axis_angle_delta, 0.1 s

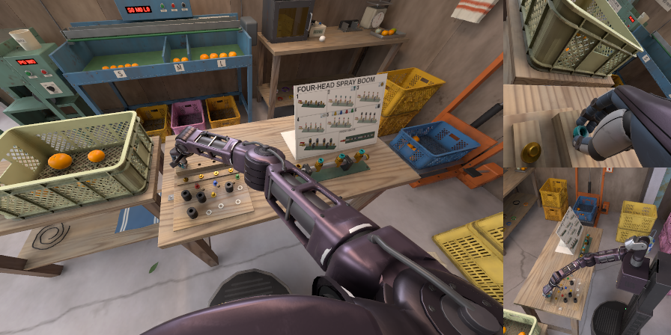R 585 191 41, -1 0 -100, 69 73 -1, 11, tips 13 28 104, 21 51 105, 5 52 105, -8 34 53, -17 33 48. Base. Head -9 52. Camera 125 -12 567, 61 -10 -79, -16 -99 0

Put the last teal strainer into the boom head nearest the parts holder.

position: 0.0 0.0 1.9; gripper: 0.0; thumb: 0.2 1.4 -0.5; index: -0.2 -0.7 -0.2; middle: 0.0 -0.6 -0.2; ring: 0.0 0.0 -0.2; little: 0.1 0.0 -0.1
base: 0.0 0.0 0.0
